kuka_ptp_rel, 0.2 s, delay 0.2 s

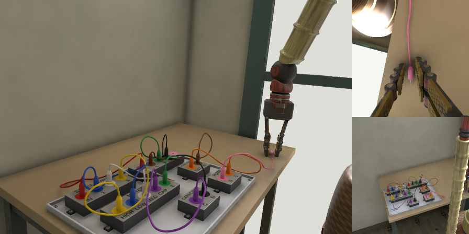R joints 20 13 20 123 0 25 43, 421 -143 20, 0 0 -100, 90 44 0, 22. Torso joints 141. Camera 107 736 316, 65 -73 -22, -74 -67 6

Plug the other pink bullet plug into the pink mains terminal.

PTP_REL {A1 0.04, A2 -0.03, A3 0.02, A4 0.04, A5 0.01, A6 -0.03, A7 -0.06}
GRIP(0.0)
